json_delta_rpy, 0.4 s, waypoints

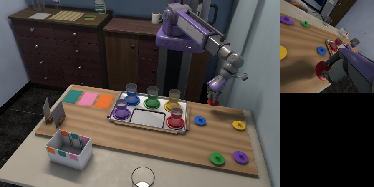R 546 311 926, 0 0 -100, 75 -66 0, 8, tips 16 36 122, 24 60 122, 6 58 123, -8 28 66, -17 31 58. Base. Camera 1564 181 1662, -77 -22 -60, -29 96 2

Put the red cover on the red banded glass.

{"arm": {"position": {"x": 58.0, "y": -60.6, "z": 56.9}, "rotation": {"roll": 0.0, "pitch": 0.2, "yaw": 2.2}, "grip": 0.00, "thumb": {"thumb_x": 0.0, "thumb_y": 11.5, "thumb_z": -4.0}, "index": {"index_x": -1.0, "index_y": -5.0, "index_z": -1.0}, "middle": {"middle_x": 0.0, "middle_y": -7.5, "middle_z": -3.0}, "ring": {"ring_x": -0.5, "ring_y": 0.8, "ring_z": -2.9}, "little": {"little_x": 0.5, "little_y": 0.1, "little_z": 0.2}}, "base": {"forward": -0.1, "left": -0.1, "turn_left": 0.0}}
